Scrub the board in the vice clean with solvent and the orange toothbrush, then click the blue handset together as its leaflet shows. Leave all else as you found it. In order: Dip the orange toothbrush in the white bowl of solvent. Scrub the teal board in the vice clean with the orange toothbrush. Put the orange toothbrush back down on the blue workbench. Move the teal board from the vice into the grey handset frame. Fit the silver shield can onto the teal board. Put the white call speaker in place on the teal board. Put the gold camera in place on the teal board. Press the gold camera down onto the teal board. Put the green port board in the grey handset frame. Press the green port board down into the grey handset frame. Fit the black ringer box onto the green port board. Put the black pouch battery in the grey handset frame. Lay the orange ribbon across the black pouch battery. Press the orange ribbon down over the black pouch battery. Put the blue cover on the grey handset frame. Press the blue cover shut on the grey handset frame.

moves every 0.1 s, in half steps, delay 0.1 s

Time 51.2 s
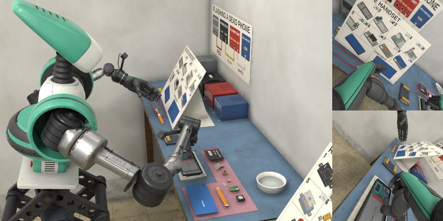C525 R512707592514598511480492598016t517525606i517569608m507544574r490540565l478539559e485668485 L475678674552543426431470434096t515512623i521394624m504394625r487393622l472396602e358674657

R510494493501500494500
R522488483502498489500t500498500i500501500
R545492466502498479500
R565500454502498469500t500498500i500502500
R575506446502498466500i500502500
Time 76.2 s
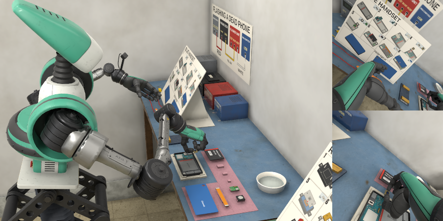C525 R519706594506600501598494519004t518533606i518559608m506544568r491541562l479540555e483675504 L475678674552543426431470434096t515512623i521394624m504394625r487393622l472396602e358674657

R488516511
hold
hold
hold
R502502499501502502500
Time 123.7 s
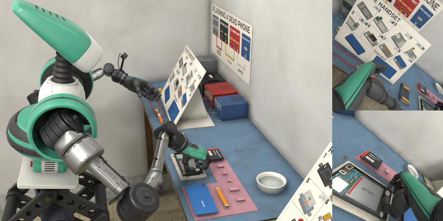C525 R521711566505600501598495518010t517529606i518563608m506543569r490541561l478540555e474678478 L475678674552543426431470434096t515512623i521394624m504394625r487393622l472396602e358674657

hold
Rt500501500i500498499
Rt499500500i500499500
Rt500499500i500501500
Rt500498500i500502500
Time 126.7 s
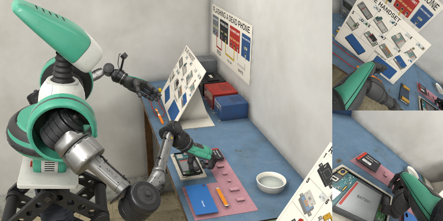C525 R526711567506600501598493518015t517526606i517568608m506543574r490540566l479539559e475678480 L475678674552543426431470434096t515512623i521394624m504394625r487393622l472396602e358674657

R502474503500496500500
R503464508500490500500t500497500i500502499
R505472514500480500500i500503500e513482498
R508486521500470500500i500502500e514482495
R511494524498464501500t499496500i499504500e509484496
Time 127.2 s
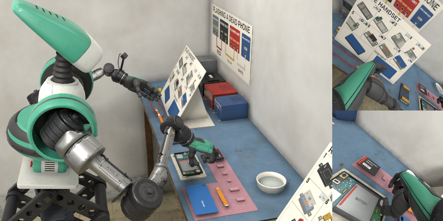C525 R527706568506600501597494525019t517523607i517570608m506543574r490540566l479539559e477676480 L475678674552543426431470434096t515512623i521394624m504394625r487393622l472396602e358674657

R511496524498462501500t500497500i500502500
R511496524500462500500t499495500i499505499
R510498523500462500500t500498500i500502500
R510498523500462500500t499495502i499505502
R510498523498462501500t500497500i500503500
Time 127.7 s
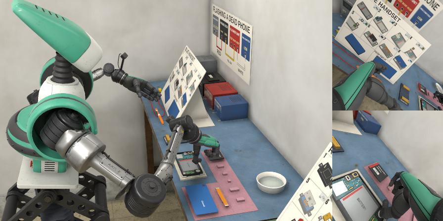C525 R529705575505600501582495557026t516518607i516576607m506543574r490540566l479539559e480672480 L475678674552543426431470434096t515512623i521394624m504394625r487393622l472396602e358674657

R511498524498462501500t499495504i499506505
R510498523501462502500t499498501i499502501
R510498523501462502500t499494507i499505507
R510498523500462500500t500496505i500502504
R510498523498462501500t500495509i500506509
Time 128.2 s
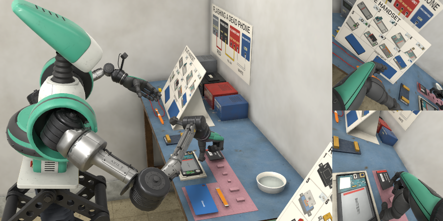C525 R532704581503600502557497582035t515513610i515581612m506543574r490540566l479539559e483669484 L475678674552543426431470434096t515512623i521394624m504394625r487393622l472396602e358674657

R510498523498462501500t500498503i500501502
R511498522498462501500t500496506i500503507
R510498523500462500500t500497504i500502502
R510498523500462500500t500494506i500506506
R510498523498462501500t500498503i500502502
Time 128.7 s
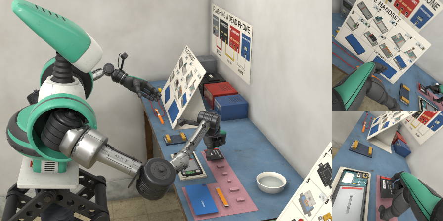C525 R535704587501600501525498597045t515506620i515588622m506543574r490540566l479539559e487667492 L475678674552543426431470434096t515512623i521394624m504394625r487393622l472396602e358674657

R511498524498464501500t502495502i500506502
R512498526500464500500t502499501i500500501
R511498524499464498500t501494501i500506501
R510498523497466500500t498495500
R505498514498478501500
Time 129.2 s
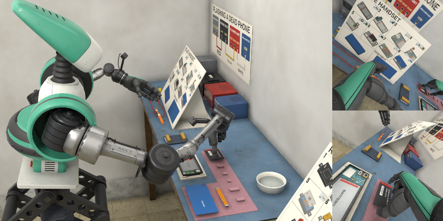C525 R538704594500600501490499600053t517500625i515594625m506543574r490540566l479539559e490663506 L475678674552543426431470434096t515512623i521394624m504394625r487393622l472396602e358674657

R501500504500492500500
hold
hold
R503512498
R503524498
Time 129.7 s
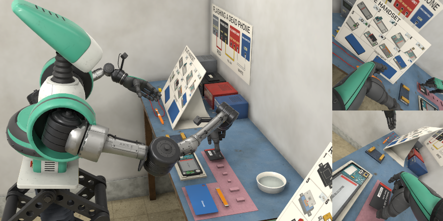C525 R538704596500600500480500598059t515496624i515597626m506543574r490540566l479539559e490661512 L475678673552543426431470434096t515512623i521394624m504394625r487393622l472396602e358674657

R500528497
R500520497
R500510500
R500502500
R500500500
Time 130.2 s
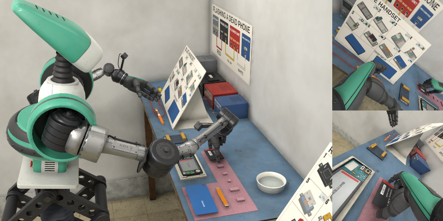C525 R539709595500600500481500598059t515496624i515597626m506543574r490540566l479539559e490663512 L475678674552543426431470434096t515512623i521394624m504394625r487393622l472396602e358674657

Rt500504500i500498500
Rt500506500i500496500
Ri500496500
Rt500505499i500496500
Rt500504499i500499500
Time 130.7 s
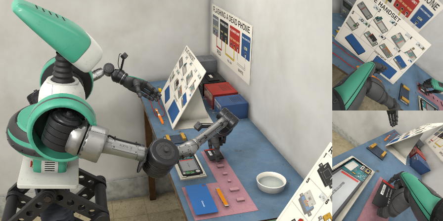C525 R539709595500600500481500598053t515501624i515594626m506543574r490540566l479539559e490663512 L475678674552543426431470434096t515512623i521394624m504394625r487393622l472396602e358674657

Rt500506501i500495501m500500499r500500499l500500499
Rm500500497r500500497l500500497
Rt500506501i501492501
Rm500500497r500500497
Rm500500497r500500497l500501498
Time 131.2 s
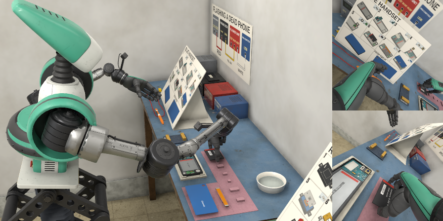C525 R539709595500600500481500598051t515503624i515594626m506543572r490540563l479539557e490663512 L475678674552543426431470434096t515512623i521394624m504394625r487393622l472396602e358674657

Ri500494500m500500497l500501498
hold
R500492500m500501498r499501498l500501498
R500484500
R499476498
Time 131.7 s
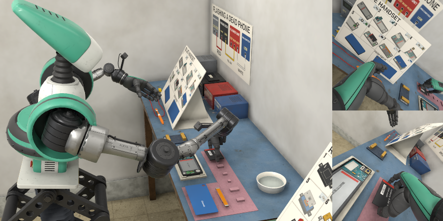C525 R539709595500600500481500598051t515502624i515593625m506543568r491540561l479540555e490663512 L475678674552543426431470434096t515512623i521394624m504394625r487393622l472396602e358674657

R494472495500500497500
R476474485501500494500e502502456
R457484472503500490500e496514428
R435494456505500486500
R419498446505498484500
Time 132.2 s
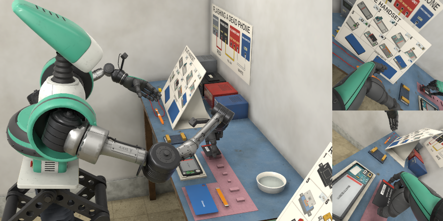C525 R534703592504600501481500598052t515502624i515593625m506544567r490541559l478541553e490663503 L475678674552543426431470434096t515512623i521394624m504394625r487393622l472396602e358674657

R411498442504498482500
R415502446505500484500
R440512463504500489500
R468520481501500494500
R488516494
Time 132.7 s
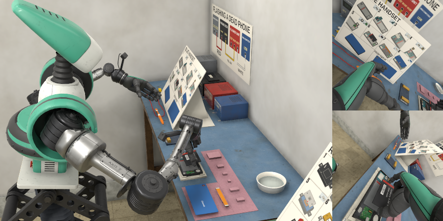C525 R515703579519598506480498598052t515502624i515593625m506544567r490541559l478541553e481669477 L475678673552543426431470434096t515512623i521394624m504394625r487393622l472396602e358674657

hold
hold
hold
R499502498502498499500
R499506498504498499500
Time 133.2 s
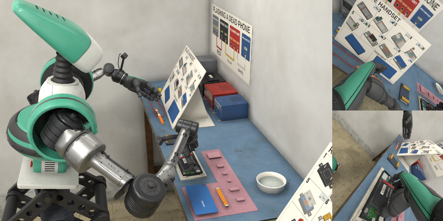C525 R513706578520598505480499598052t515502624i515593625m506544567r490541559l478541553e479670476 L475678674552543426431470434096t515512623i521394624m504394625r487393622l472396602e358674657

R499508498504500499500
R500506497
R498502497
R496502495t502507501m500500499r500501500
hold
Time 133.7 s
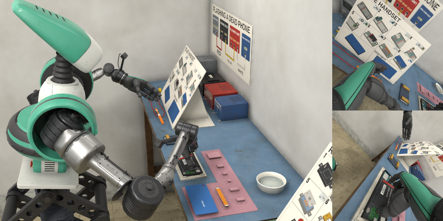C525 R512707578521597508480497598051t514503624i515593625m506544567r490541559l478541553e478670475 L475678674552543426431470434096t515512623i521394624m504394625r487393622l472396602e358674657

R498502497
R498500497500500500500
hold
hold
Rt501504500i500495501
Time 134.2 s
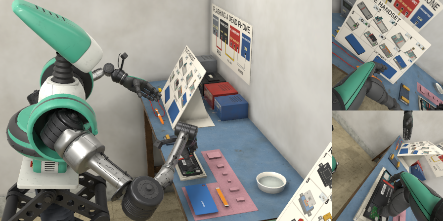C525 R512707577521597507480497598051t515503625i515594625m506544566r490542559l478541553e478670474 L475678674552543426431470434096t515512623i521394624m504394625r487393622l472396602e358674657

Rt500501500i500498500
Rt500499500i500501500
Rt500499500i500501500
Rt500498500i500502500
R500500500t500497500i500502500
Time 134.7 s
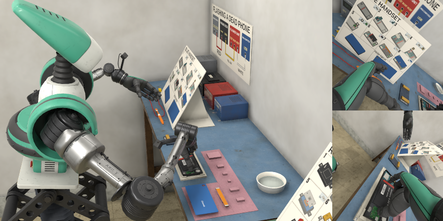C525 R512707577521597507480497598053t515502625i515595625m506544566r490542559l478541553e478670474 L475678674552543426431470434096t515512623i521394624m504394625r487393622l472396602e358674657

hold
Rt501497500
R500498500
R500492500
R500484500
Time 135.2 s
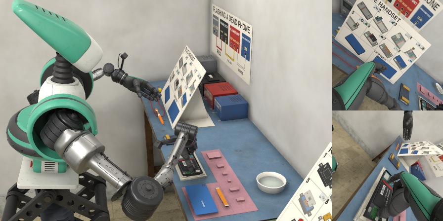C525 R512707577521597507480497598058t515498625i514597625m506544566r490542559l478541553e478670474 L475678674552543426431470434096t515512623i521394624m504394625r487393622l472396602e358674657

R500480500m500500502r500500502l500500502
R500482500m500499505l501498503
R500488500i501499500m500500506l500499502
Rm500500505r500500502l500500502
Rm500500503r500500502l500500502
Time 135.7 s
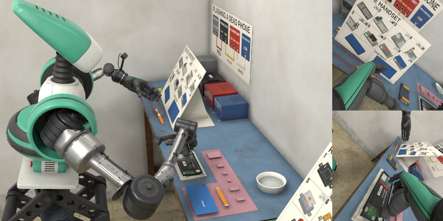C525 R512703577521597508480497598058t515498625i515597625m506544571r490541561l478540556e479669474 L475678674552543426431470434096t515512623i521394624m504394625r487393622l472396602e358674657

Rm500500502
R502498499t500501500i500499501r500500502l500500502
R504492492500506500500m500500501r500500502
R508488481501514502500t500502500i500496500r500499503l501499502
R514492469501522504500t500503500i500495500r500499502l501499501
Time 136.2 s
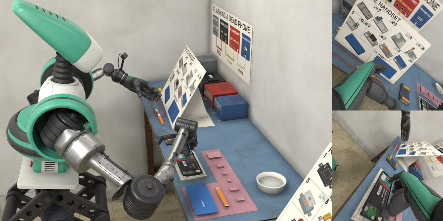C525 R512703576521597507481497598057t516499625i515596626m506544574r490541564l478540558e479669473 L475678674552543426431470434096t515512623i521394624m504394625r487393622l472396602e358674657

R519500458501528504500t500513501i500486501m500500498r500499499l501500499
R521504454501530504500t499503500i499498500m499500500r500499500l501500500e482488463
R522506456502532506500t500507500i500493500m500500499r500500499e481486464
R522504456502534506500t500518499i501482498m500500498r500501498l500500498
R522504456501534504500t500499498i500499493m500500501r500500501l500500501
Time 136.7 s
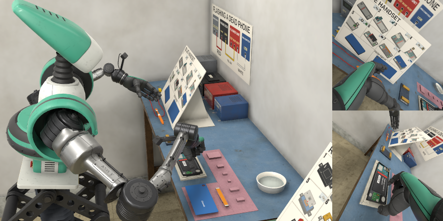C525 R517703566518598503507495600044t515506625i515587626m506544574r490540565l479539559e474666465 L475678674552543426431470434096t515512623i521394624m504394625r487393622l472396602e358674657

R521504454501534504500t500497492i500504492l500500501
R521504454502534506500t500492492i500510492m500500502
R522504456502534506500t500498493i500501493
R522506456500534507500t500504491i500497492
R524504455500534507500t500506493i500496496
